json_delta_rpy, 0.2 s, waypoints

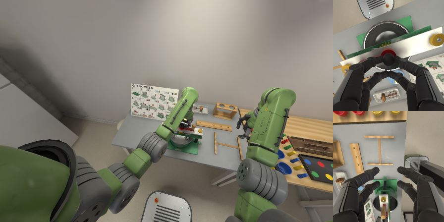R 514 -329 295, 1 0 -100, -100 0 -1, 40, tips 19 -28 147, 18 28 147, -18 28 146, -18 -28 146. L 562 -3 207, 0 1 -100, 34 94 1, 19, tips 19 18 146, 18 -17 146, -18 -6 142, -18 6 142. Base. Camera 110 15 836, 64 15 -75, 22 -98 0

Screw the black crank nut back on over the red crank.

{"right": {"position": {"x": -0.6, "y": 0.6, "z": -0.8}, "rotation": {"roll": -0.2, "pitch": -0.8, "yaw": 0.0}, "grip": 0.32, "thumb": {"thumb_x": 0.0, "thumb_y": 0.0, "thumb_z": 0.1}, "index": {"index_x": 0.0, "index_y": 0.2, "index_z": -0.9}, "middle": {"middle_x": 0.0, "middle_y": -0.2, "middle_z": 0.0}, "ring": {"ring_x": 0.0, "ring_y": -0.1, "ring_z": 0.0}}, "left": {"position": {"x": -4.5, "y": -7.2, "z": 0.0}, "rotation": {"roll": -0.2, "pitch": 0.0, "yaw": -27.1}, "grip": 0.04, "thumb": {"thumb_x": -0.5, "thumb_y": -14.7, "thumb_z": -6.1}, "index": {"index_x": 0.0, "index_y": 21.1, "index_z": -9.0}, "middle": {"middle_x": 0.0, "middle_y": 10.4, "middle_z": -4.9}, "ring": {"ring_x": 0.0, "ring_y": -10.5, "ring_z": -4.9}}, "base": {"forward": 0.3, "left": -0.3, "turn_left": 0.0}}
